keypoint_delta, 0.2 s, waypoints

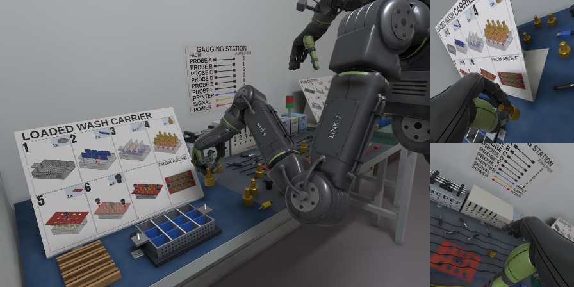R 293 31 943, 0 100 0, -40 0 92, 96, tips 15 -12 123, 21 106 124, 4 106 125, -13 107 122, -28 104 102. L -33 285 706, -6 100 1, 99 6 -12, 4, tips 16 -38 123, 24 -56 124, 6 -60 125, -10 -40 60, -21 -40 54. Base. Camera 394, -2 29 96, 100 6 0

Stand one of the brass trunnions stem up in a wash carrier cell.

R500500499500501501500500501 L464496421495499501504500500t500489496i499506498m500509496r500499497l500498497 B500500500
